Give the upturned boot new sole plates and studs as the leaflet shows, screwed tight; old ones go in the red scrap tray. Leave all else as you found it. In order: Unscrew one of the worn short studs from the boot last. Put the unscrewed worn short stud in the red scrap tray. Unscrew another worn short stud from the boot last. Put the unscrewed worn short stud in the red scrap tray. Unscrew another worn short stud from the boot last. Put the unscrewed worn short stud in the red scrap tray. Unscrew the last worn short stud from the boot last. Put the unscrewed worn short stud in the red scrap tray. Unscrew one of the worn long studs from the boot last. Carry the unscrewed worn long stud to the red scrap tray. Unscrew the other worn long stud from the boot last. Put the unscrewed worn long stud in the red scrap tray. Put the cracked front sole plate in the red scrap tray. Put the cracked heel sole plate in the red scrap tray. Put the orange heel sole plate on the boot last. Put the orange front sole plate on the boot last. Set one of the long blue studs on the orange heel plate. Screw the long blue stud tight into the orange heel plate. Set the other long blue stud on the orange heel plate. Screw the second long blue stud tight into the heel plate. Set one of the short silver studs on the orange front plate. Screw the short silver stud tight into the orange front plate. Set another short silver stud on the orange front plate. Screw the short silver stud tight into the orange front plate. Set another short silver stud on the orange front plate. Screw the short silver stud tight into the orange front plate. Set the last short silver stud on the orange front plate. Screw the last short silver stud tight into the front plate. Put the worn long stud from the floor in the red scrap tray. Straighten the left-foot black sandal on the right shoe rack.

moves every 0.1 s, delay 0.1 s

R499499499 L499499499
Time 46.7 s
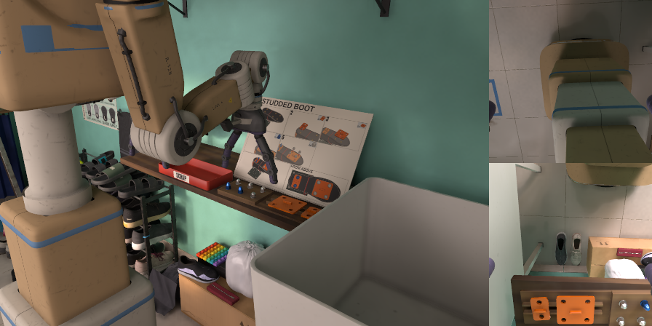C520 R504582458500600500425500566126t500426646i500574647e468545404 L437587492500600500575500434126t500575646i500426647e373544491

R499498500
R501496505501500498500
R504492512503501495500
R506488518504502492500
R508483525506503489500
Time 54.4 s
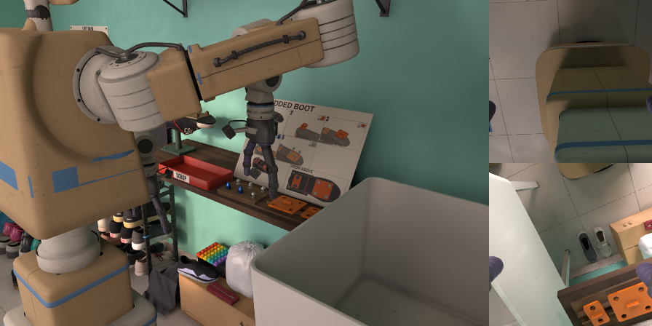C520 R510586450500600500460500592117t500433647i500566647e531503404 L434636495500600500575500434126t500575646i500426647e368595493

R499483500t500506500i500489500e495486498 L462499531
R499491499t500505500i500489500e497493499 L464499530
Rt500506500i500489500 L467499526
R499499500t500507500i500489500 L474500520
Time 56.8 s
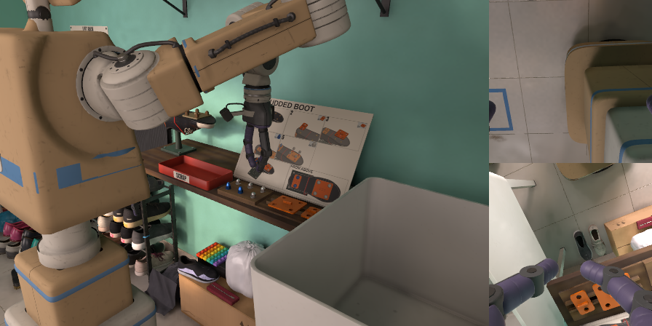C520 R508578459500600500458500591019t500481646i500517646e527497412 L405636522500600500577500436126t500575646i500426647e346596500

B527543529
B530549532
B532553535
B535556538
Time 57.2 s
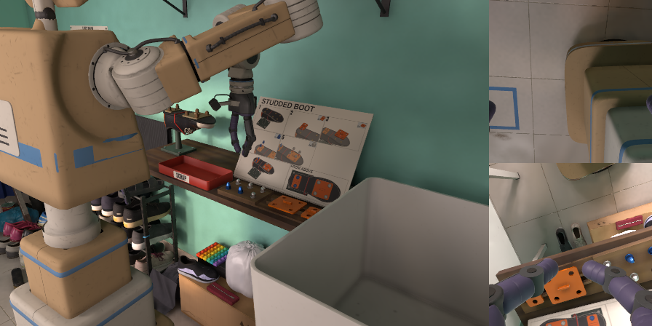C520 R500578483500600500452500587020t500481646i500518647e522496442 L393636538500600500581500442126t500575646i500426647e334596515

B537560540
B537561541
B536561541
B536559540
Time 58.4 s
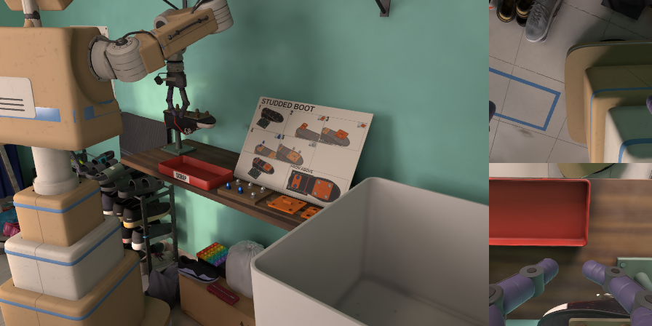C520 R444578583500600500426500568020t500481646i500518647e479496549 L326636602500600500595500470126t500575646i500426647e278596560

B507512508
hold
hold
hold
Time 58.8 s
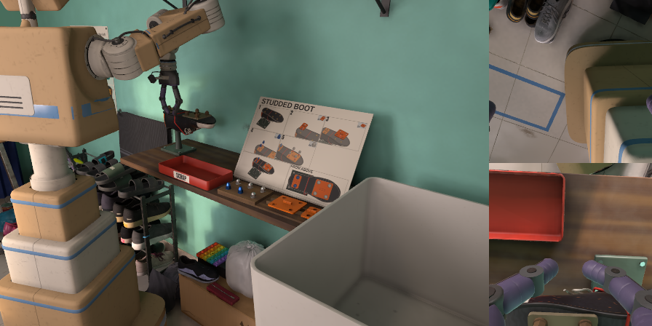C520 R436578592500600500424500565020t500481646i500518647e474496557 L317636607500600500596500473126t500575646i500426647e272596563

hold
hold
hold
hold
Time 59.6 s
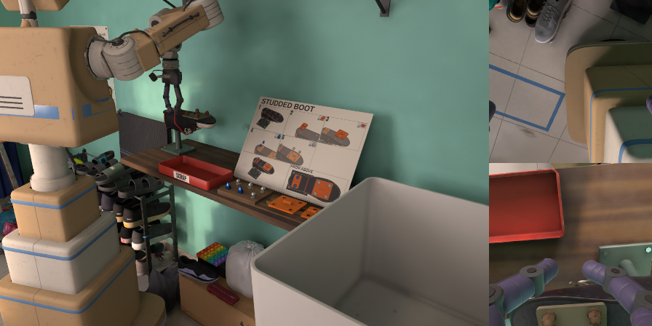C520 R438577596500600499438500578020t500481646i500518647e472493557 L318636607500600500596500473126t500575646i500426647e273596563

R515496531501544499500e484494512
R514498529501541499500e487502514
R511500524501534499500e490506513
R509501517501525499500
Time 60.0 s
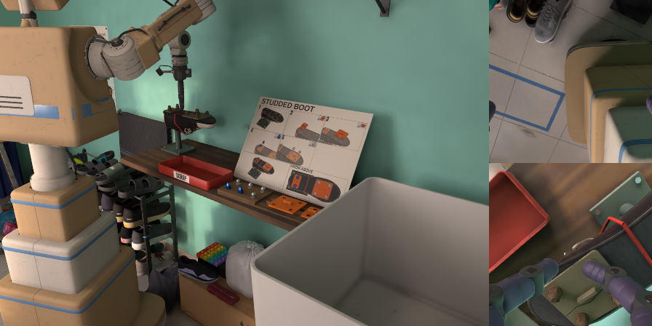C520 R445575609500600499495501600020t500481646i500518647e466490562 L318636607500600500596500473126t500575646i500426647e273596563

R504500508501513500500
R501499502501504500500
hold
hold
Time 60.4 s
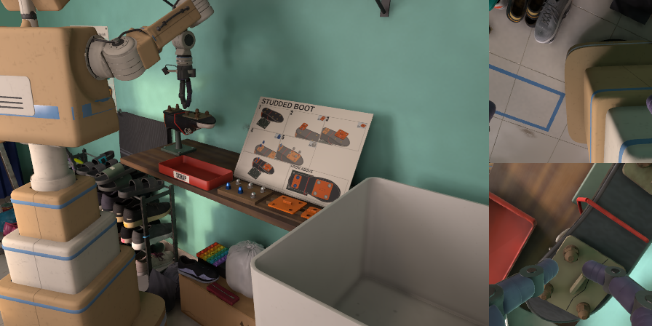C520 R448576614500600500519500598020t500481646i500518647e464492564 L318636607500600500596500473126t500575646i500426647e272596563

R499507499
R499514499
R500515499
R500512498
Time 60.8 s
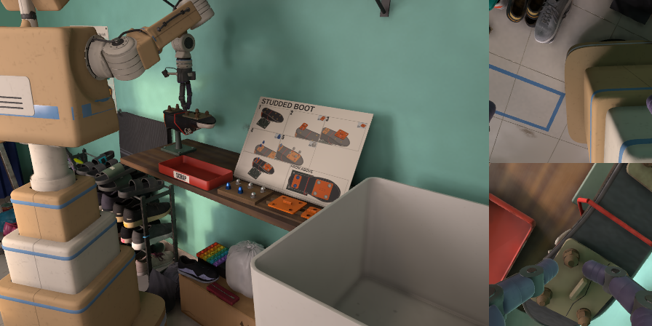C520 R447579614500600500519500598020t500481646i500518647e465493565 L318636607500600500596500473126t500575646i500426647e272596563

R499506498
R499501499
hold
hold
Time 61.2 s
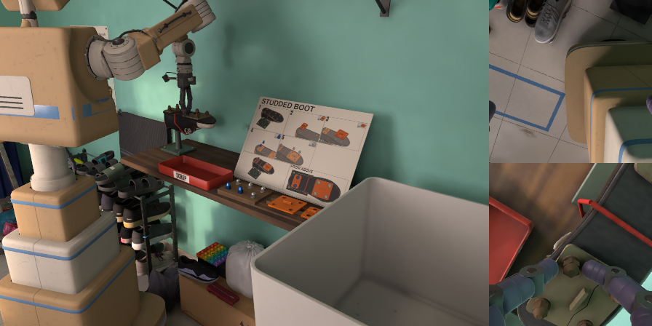C520 R447583614500600500519500598020t500481646i500518647e465495566 L318636607500600500596500473126t500575646i500426647e273596563

Rt500505500i500495500
hold
Rt500505500i500495500
Rt500505500i500495500
Rt500504499i500494498
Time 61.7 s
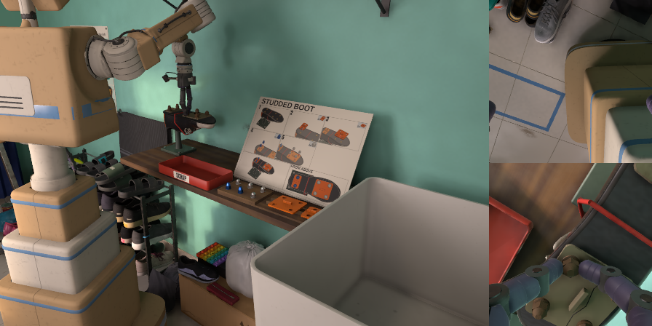C520 R447583614500600500519500598011t500486646i500514647e465496566 L318636607500600500596500473126t500575646i500426647e273596563

Rt500512494i500482491
Rt500519490i500471484
Rt500521488i500469481
R499498499500497500500t500521489i500469482
R499498499500478500500
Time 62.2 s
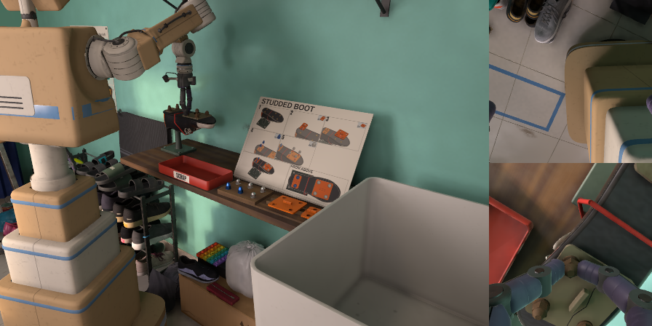C520 R447583614500600500519500598008t500488645i500512646e465496566 L318636607500600500596500473126t500575646i500426647e273596563

R499498499500457500500
R499498499500446500500
R499498499500444500500
R499498499500444500500
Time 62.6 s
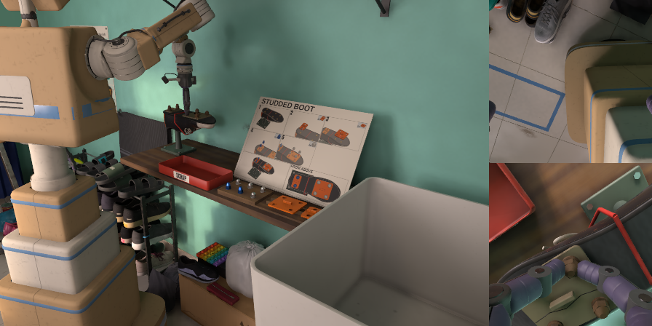C520 R447583614500600500467500595008t500488645i500512646e465494565 L318636607500600500596500473126t500575646i500426647e272596563

R499498499500443500500e499500501
R499498499500443500500
R499498499500444500500e500502501
R499498499500444500500
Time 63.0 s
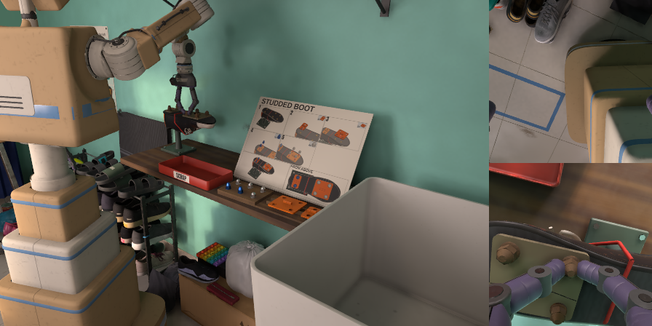C520 R448583614500600500413500550007t500488645i500512646e464493565 L318636607500600500596500473126t500575646i500426647e273595563

R499498499500445500500e500502501
R499498498501444500500
R499498498500443500500e500501501
R499498498500444500500
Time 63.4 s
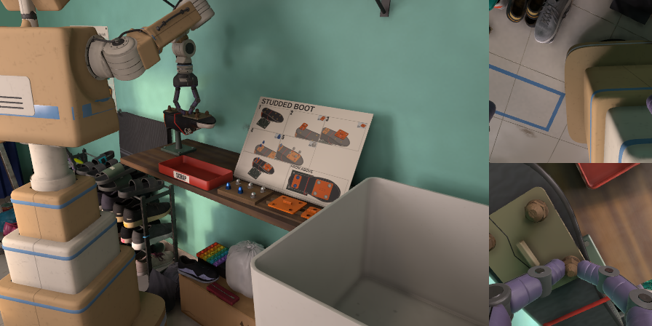C520 R448583614500600500408500460007t500488645i500512646e465493565 L318636607500600500596500473126t500575646i500426647e272596563

R499498499500445500500e499502502
R499498498500444500500
R499498498500444500500e499502502
R499498498500445499500
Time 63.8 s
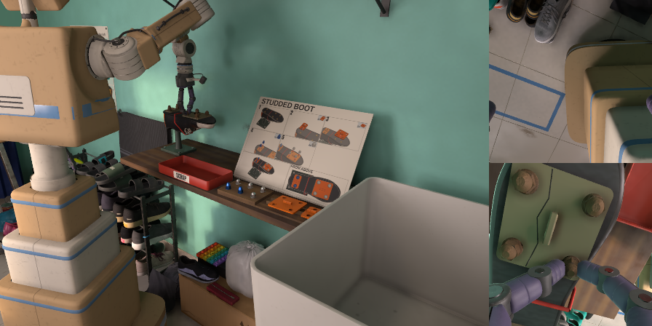C520 R447583614499600500467500405007t500488645i500512646e464493565 L318636607500600500596500473126t500575646i500426647e272596563

R499498498501444500500e500502501
R499498498500443500500
R500498498500443500500e499502502
R500498498500444500500
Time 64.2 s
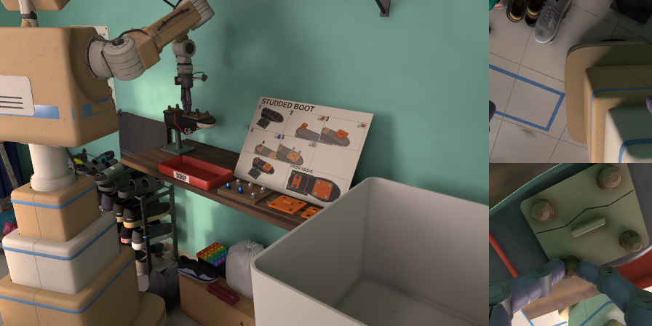C520 R447583614500600500547500412007t500488645i500512646e464493565 L318636607500600500596500473126t500575646i500426647e272596563

R500498498500444500500e500502501
R500498498500444500500
R500498499500448500500e498499501
R500498499500467500500
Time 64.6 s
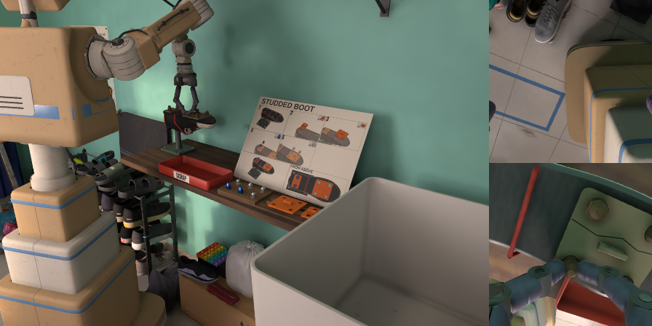C520 R447583614500600500597500474007t500488645i500512646e464493565 L318636607500600500596500473126t500575646i500426647e272596563

R500498499500488500500
hold
hold
R500498498501501500500t500516492i500476488
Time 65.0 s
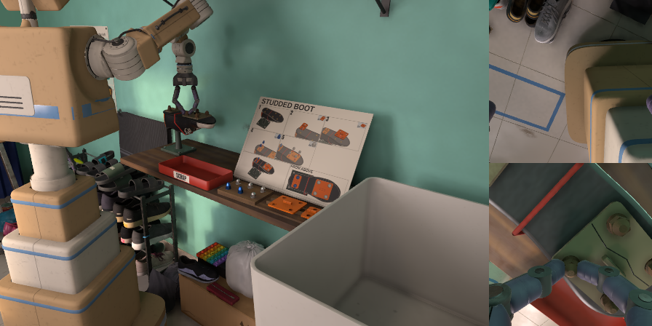C520 R447583614500600499600500504007t500488645i500512646e464493565 L318636607500600500596500473126t500575646i500426647e272596563

R500498498501502500500t500506498i500491497
R500498499500504500500t500499500i500501500
R499498499500510500500t500497500i500503500
R499498499500529500500t500497500i500504500
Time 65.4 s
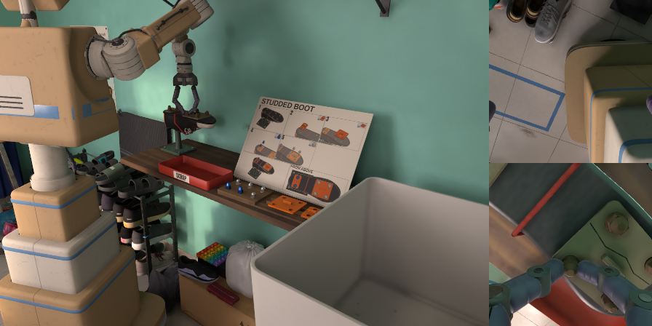C520 R448583614500600500600500501010t500486646i500513646e464493565 L318636607500600500596500473126t500575646i500426647e272596563

R500498498500548500500
R499499499500557500500t500499500
R499499499500559500500t500499500
R499499499500558500500e500504502
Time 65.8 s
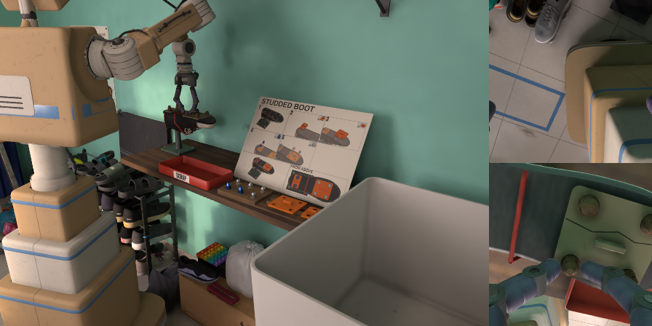C520 R447583614500600500583500444016t500483646i500516646e466495565 L318636607500600500596500473126t500575646i500426647e273596563

R500499499500559500500t500499500i500501500
R499498499500558500500t500499500e498500502
R499499499500559500500t500499500
R499499499500559500500t500499500e497498502
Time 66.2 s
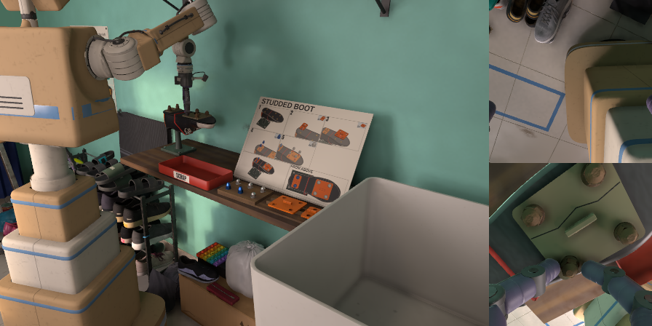C520 R448583614500600500513500401018t500483646i500517646e466497565 L318636607500600500596500473126t500575646i500426647e272596563

R500499499500559500500
R499498499500558500500e498500501
R499499498500558500500e498500501
R499498498500559500500e498499501
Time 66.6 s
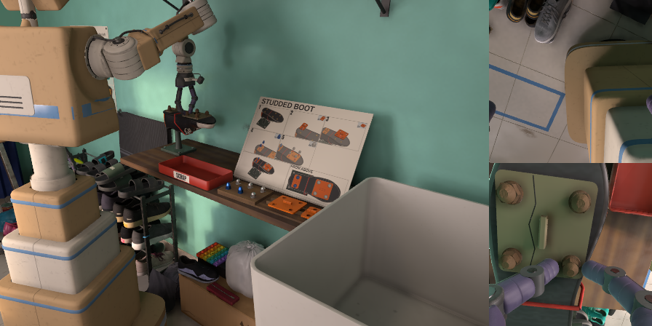C520 R447583614500600500433500426019t500482646i500517646e466497565 L318636607500600500596500473126t500575646i500426647e273596563

R500498499500559500500e498500502
R500499499500559500500
R499499499500558500500e498501502
R499499499500559501500e498499501
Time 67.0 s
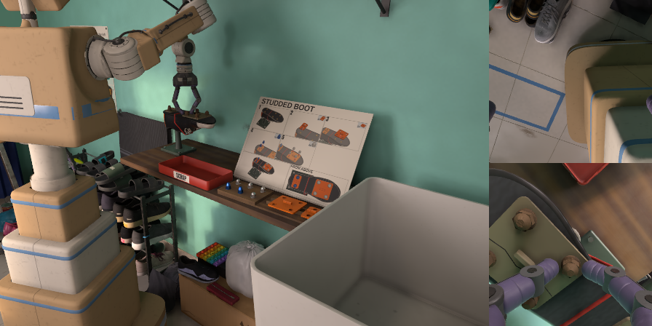C520 R448583614500600500400500502019t500482646i500517646e466497566 L318636607500600500596500473126t500575646i500426647e272596563

R499498499500558501500e498498501
R500499499500558500500
R500499499500559500500e498500502
R500499498500559500500
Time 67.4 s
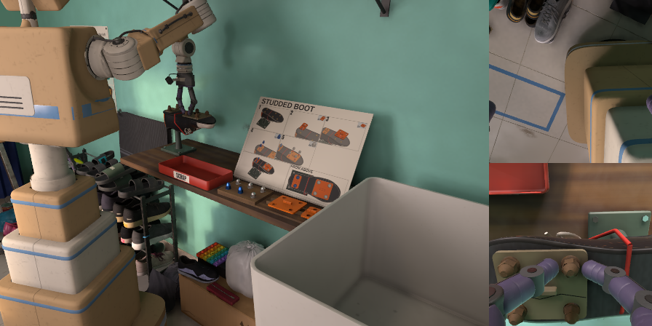C520 R447583614500600500429500570019t500482646i500517646e466497566 L318636607500600500596500473126t500575646i500426647e273596563

R499498499500558500500e498499501
R499499499500559500500
R499499499500555500500e500503502
R500499499500535500500
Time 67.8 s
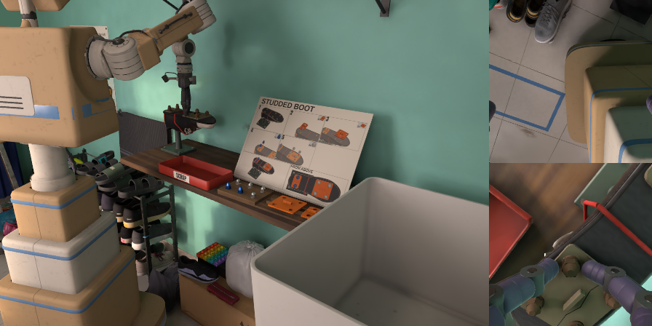C520 R447583614500600500506500600019t500482646i500518646e466497566 L318636607500600500596500473126t500575646i500426647e273596563

R500499499500513500500
hold
hold
R499498498t500505500i500495500
